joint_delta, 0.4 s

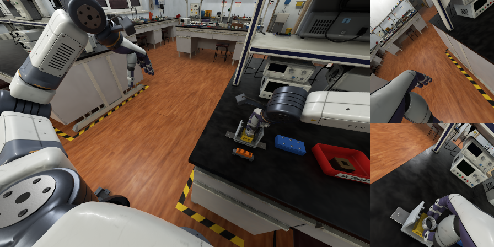R joints 116 27 -115 109 -108 64 -91, 555 -53 69, -4 4 -100, 100 0 -4, 29, tips 16 25 124, 24 70 126, 6 69 125, -10 43 56, -22 41 51. L joints 81 77 -41 113 83 -98 31, 467 392 242, 0 0 -100, -100 0 0, 96, tips 15 12 123, 21 -106 124, 4 -106 125, -13 -107 122, -28 -104 102. Torso joints 533. Base. Camera 124 36 448, 64 32 -70, 44 -90 0

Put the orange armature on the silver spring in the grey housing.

R526507519501537519477504t499498500i500501500m500502500r500498511l501498509
